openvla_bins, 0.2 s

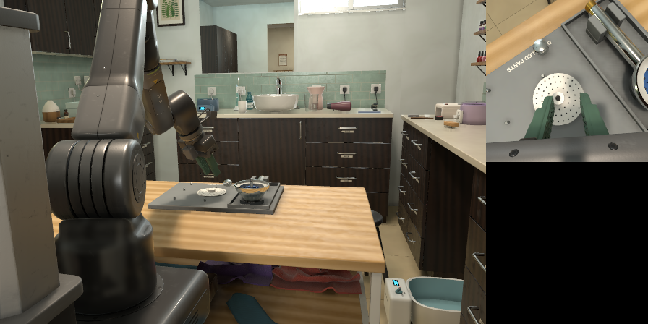R -95 26 1227, 36 78 52, 73 11 -67, 32. Base. Camera 360, -2 -98 -20

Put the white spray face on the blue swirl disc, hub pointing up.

124 140 139 128 122 127 74 128 128 128
